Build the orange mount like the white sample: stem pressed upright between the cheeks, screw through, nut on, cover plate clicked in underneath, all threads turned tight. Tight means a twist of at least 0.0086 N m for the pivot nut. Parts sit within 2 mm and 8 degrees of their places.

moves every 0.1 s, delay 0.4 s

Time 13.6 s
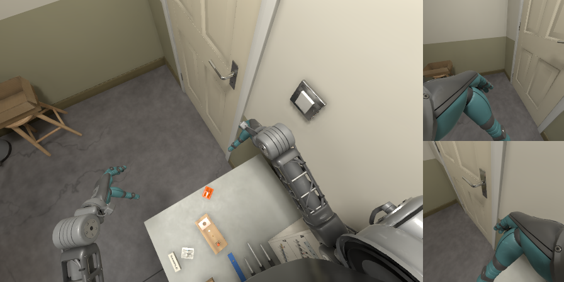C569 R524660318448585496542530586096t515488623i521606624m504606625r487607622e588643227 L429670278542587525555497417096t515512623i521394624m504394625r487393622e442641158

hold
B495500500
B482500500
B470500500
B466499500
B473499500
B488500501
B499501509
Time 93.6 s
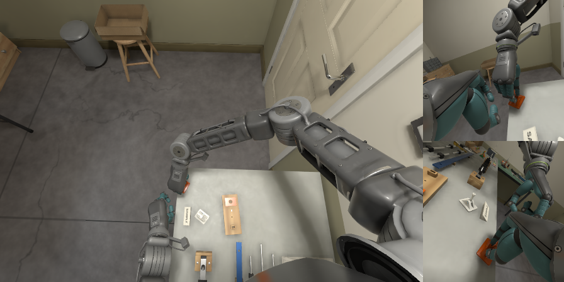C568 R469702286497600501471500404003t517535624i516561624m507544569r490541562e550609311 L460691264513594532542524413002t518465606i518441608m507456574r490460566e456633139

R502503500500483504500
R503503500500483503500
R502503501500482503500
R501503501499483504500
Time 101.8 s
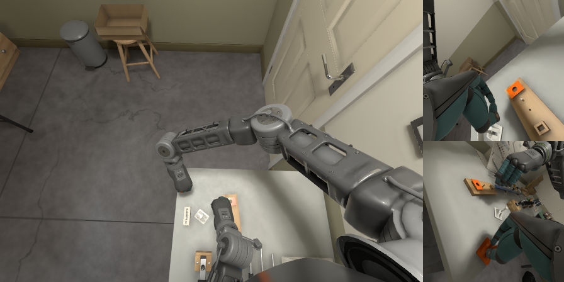C568 R470701286482598490548500412002t516536624i516561625m507544565r490542558e539610306 L505690258481598498508500400000t518462606i519446608m507456565r490458558e476639153

L452501502501499484500
L462503503502499482500
L472504504502499482500
L477506504501499482500t501497499i501504498
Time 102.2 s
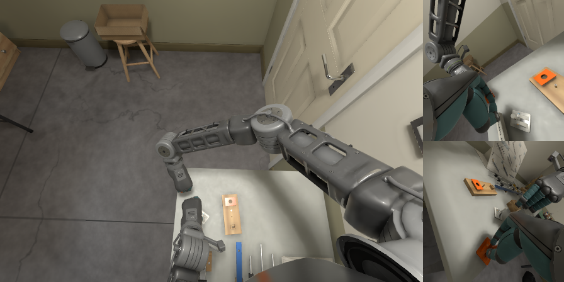C568 R470702286482598490548500412002t516536624i516561625m507544565r490542558e539610306 L480688258497600500509500400000t518461606i519446608m507456565r490458558e452637147

L478506505501499481500
L479506505502499481500
L479506505502498481500
L479506504501498481500
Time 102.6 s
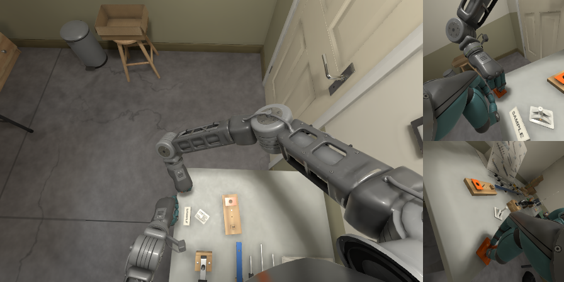C568 R470702286482598490548500412002t516536624i516561624m507544565r490542558e539610306 L466689259519598502511500401000t518461606i519446608m507456565r490458558e438633146

L480506504501499481500
L482507506501499481500
L486508509502498482500
L493508512502498482500
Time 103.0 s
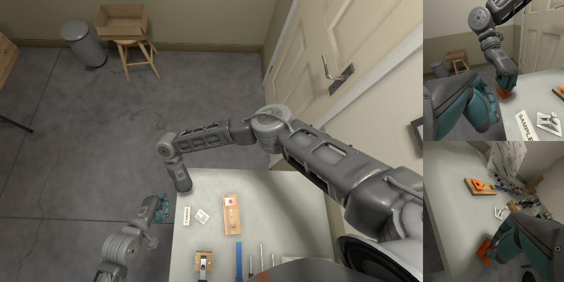C568 R470702286482598490548500412002t516536624i516561624m507544565r490542558e539610306 L456691261548588506513500401000t518462606i519446608m507456565r490458558e420626149

L499509514502499481500
L502509516502499481500
L503510516502498481500
L504510516501498482500
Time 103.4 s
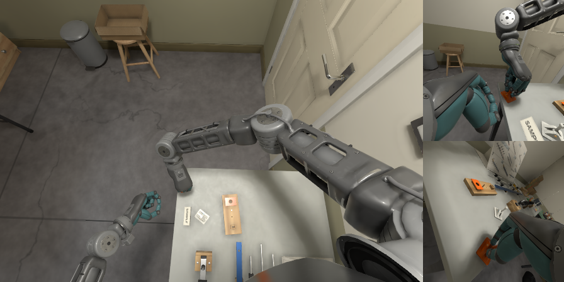C568 R470702286482598490548500412002t516536624i516561625m507544565r490542558e539610306 L450693264566574509515499401000t518462606i519446608m507456565r490458558e414623153

L504510517501499482500
Rt500503499i500497500r500500501 L504511517502499482500
L506513516502498483500
Rm500500501 L512517513501499487500
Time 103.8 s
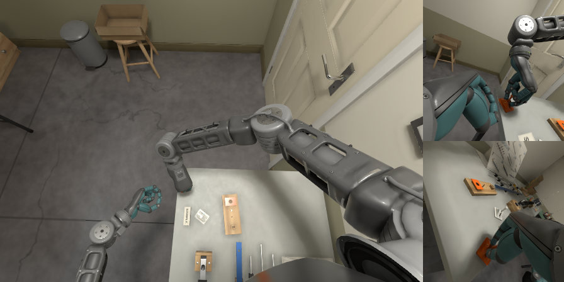C568 R470702286482598490548500412002t516536624i516561624m507544565r490542558e539610306 L451697271586550513517497402000t518462606i519446608m507456565r490458558e425634164

Rt500501499i500498499 L516519510500500491500
Rt500501500i500499500m500500502r500499501 L515516506500500496500
Rt500499500i500500499m500500503r500499502 L511512502
R500502499t500502499i500498499 L505506500
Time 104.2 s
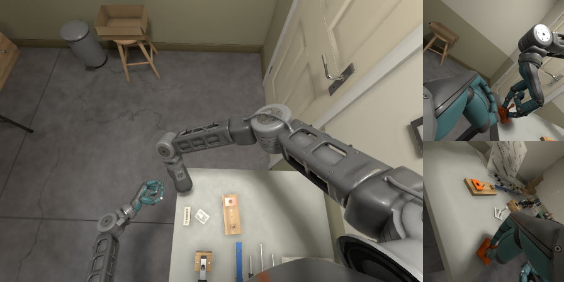C568 R470702286482598490548500412002t516535624i515561625m507544565r490542558e539610306 L452701278595528516518496402000t518462606i519446608m507456565r490458558e431639175

Rt500502499
R500502499t501505499i501496499m499500500 L500500500
hold
R500500499t500503499i500497499m500500501
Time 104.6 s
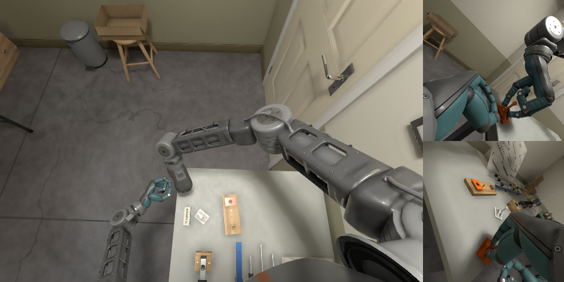C568 R470702286482598490548500412003t516534624i516561625m507544567r490541560e539610306 L459707281597520516518495402000t518462606i519446608m507456565r490458558e437642184

R501490499t500501500i500499500m501500500
R501478500t500498500i500501500
R500472501499504500500t500491501i500507501m500500501r500500501
R500474501497509500500t499490501i499507501m499500502r500499503e514489513
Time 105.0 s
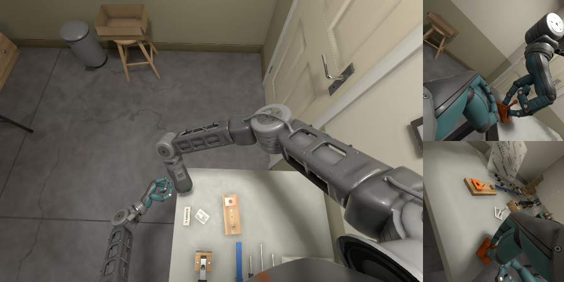C568 R470702286482598490548500412002t516535623i516561624m506544567r490541560e539610306 L459707281596521516518495402000t518462606i519446608m507456565r490458558e437642184

R501484500496513500500t499492501i499506501m499501503r500499504
R501495500495516500500m500501503r500499504
R501501499494518499500t500498500i500502500m500500502
R501501499494518499500m500500502
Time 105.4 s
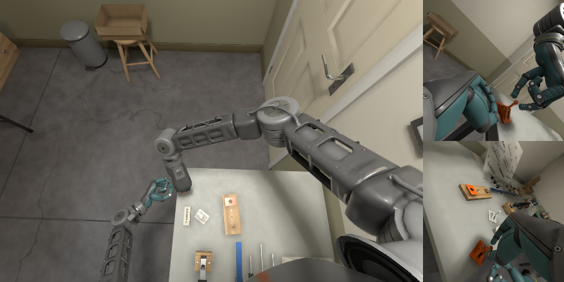C568 R470693286482598490544499410008t516531624i516564625m507544568r490541561e542607309 L459707281596521516518495402000t518462606i519446608m507456565r490458558e437642184

R500501501494518500500t500499500m500500502
R501501500494518500500
R501501500494518500500e519504501
R501501500494518500500m500499501
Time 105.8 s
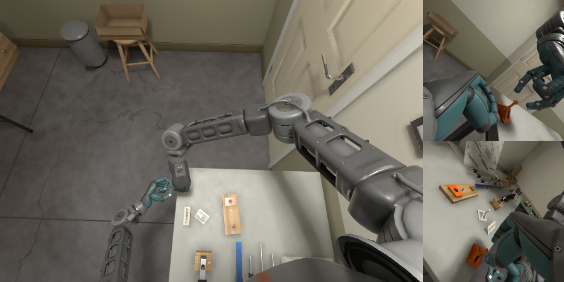C568 R470690286480597487518491402017t515525624i515569625m506544572r490540566e551607312 L459707281596521516518495402000t518462606i519446608m507456565r490458558e437642184

R500501500494518500500
R501501499494518500500
R501500499495518500500
R501501500495518500500
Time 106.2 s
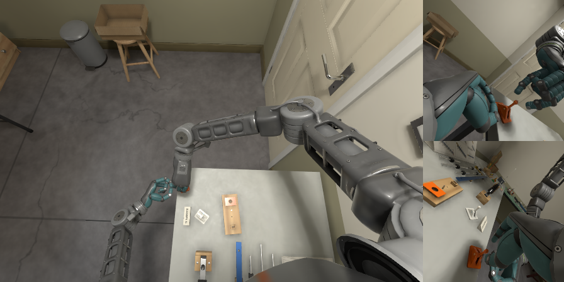C568 R471690286477596485495483402017t515525624i515569625m507544573r490540566e557609312 L459707281596521516518495402000t518462606i519446608m507456565r490458558e437642184

R500501500494518500500e518503498
R500501500494517500500
R501500500494518500500
R501500499494518500500
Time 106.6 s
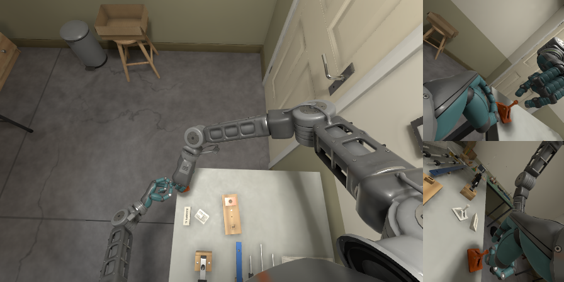C568 R471690286472595484466475410017t515524624i515569625m507543574r490540566e568612311 L459707281596521516518495402000t518462606i519446608m507456565r490458558e437642184

R501500499494518500500
R500501500495518500500
R501501500495518499500
R501500499494518500500e514500497
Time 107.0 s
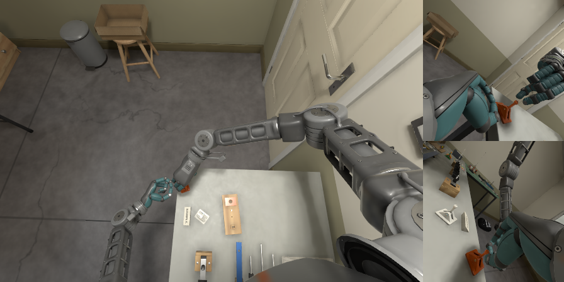C568 R471691286468593483443467424017t515524624i515569625m507543574r490540566e576614309 L459707281596521516518495402000t518462606i519446608m507456565r490458558e437642184

R501500499494518500500
R500500500495517500500
R500500500495515500500
R500501499496512500500
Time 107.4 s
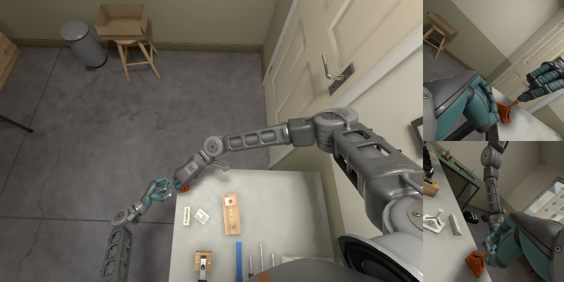C568 R471691286465593485427463442017t515524624i515569625m507543574r490540566e581615308 L459707281596521516518495402000t518462606i519446608m507456565r490458558e437642184

R500501500497509500500
R500500500499506500500
hold
R500500500500501500500
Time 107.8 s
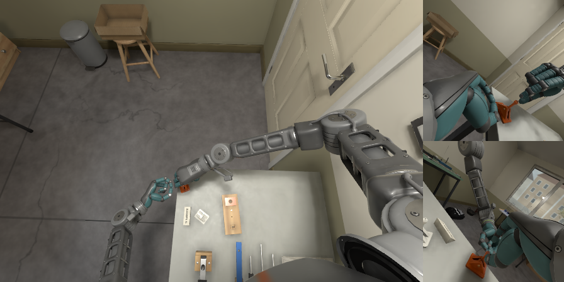C568 R471691286462591486416460464017t515524624i515569625m507543574r490540566e586615307 L459707281596521516518495402000t518462606i519446608m507456565r490458558e437642184

R500500500
hold
R500503500t500501500
R501520501500499500500t501507499i501494499
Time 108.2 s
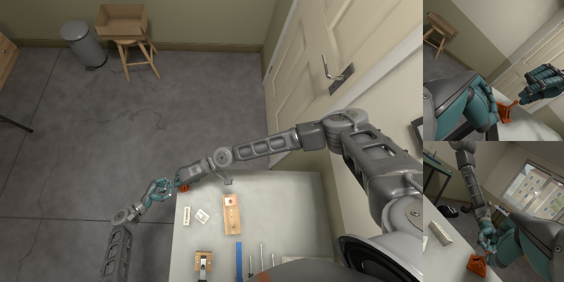C568 R471691286461591488413459471017t515524624i515569625m507543574r490540566e587614307 L459707281596521516518495402000t518462606i519446608m507456565r490458558e437642184

R502534502t500502500i500498500
R503528500t500507498i500493498m500500499r500501499
Rt499498500i499501500m500500501r500500501
Rt500497501r500500501
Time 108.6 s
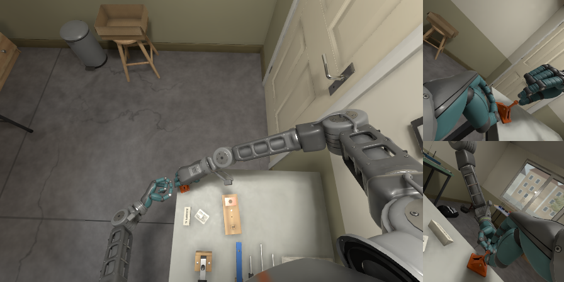C568 R471692286461591487413459471016t515525624i515569625m507543574r490540566e587615306 L459707281596521516518495402000t518462606i519446608m507456565r490458558e437642184

Rt500496501
Ri500501501
R499500500
R499500502
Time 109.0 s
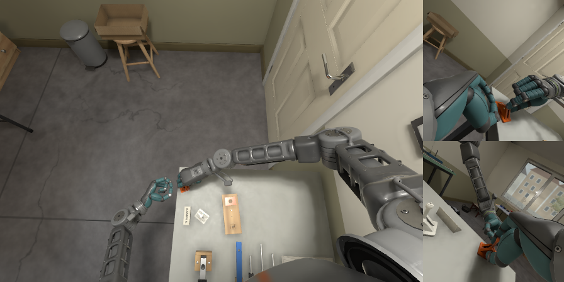C568 R472701287461591487414459471010t515529624i515565624m507543574r490540566e587623298 L459707281596521516518495402000t518462606i519446608m507456565r490458558e437642184

hold
R500501501
hold
R500500500
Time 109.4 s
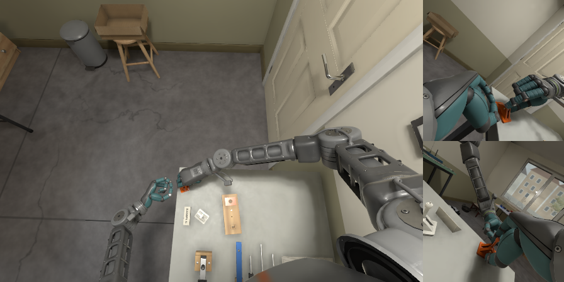C568 R472701287461591487413459471014t515526624i515567626m507543575r490540566e587623299 L459707281596521516518495402000t518462606i519446608m507456565r490458558e437642184

Rt500505500i500494500
hold
Rt500505500i500493500
Rt500500499i500497499
Rt500504499i501493498m500500498r500500499
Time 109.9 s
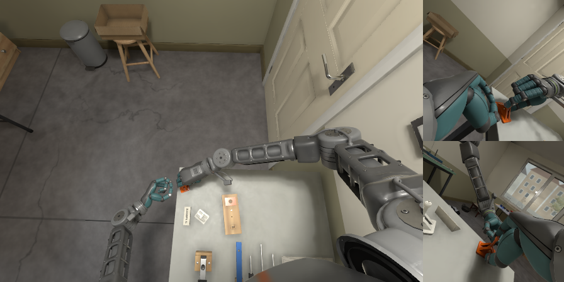C568 R472702287461591487413459471014t515526624i515567626m507543575r490540566e587623298 L459707281596521516518495402000t518462606i519446608m507456565r490458558e437642184

Rt500507498i501492497m500500497r500500497
Rt501508498i501493498m500500497
Ri501493498m500500497r500500497
Rm500500497r500500497
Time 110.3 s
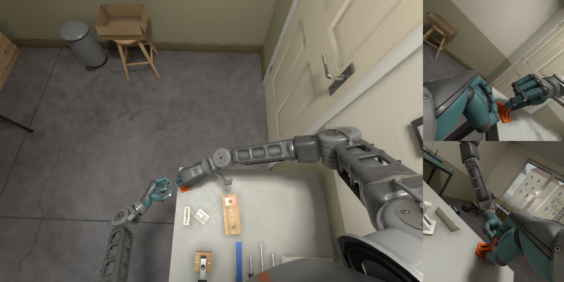C568 R472701287461591487414459471009t515529624i515562626m507543575r490540566e587623298 L459707281596521516518495402000t518462606i519446608m507456565r490458558e437642184

Rm500500497r500500497
Rm500500497r500500497
Rm500500497r500501497
Rm500500497
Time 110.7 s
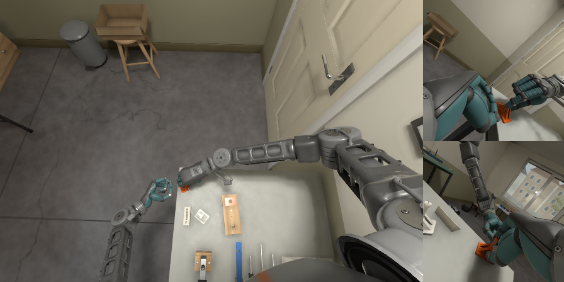C568 R472701288461591487413459471006t515531624i516560625m507544570r490540562e587623299 L459707281596521516518495402000t518462606i519446608m507456565r490458558e437642184

Rm500500497r500501499
Rm500501498r500501499
Rr500501499
hold
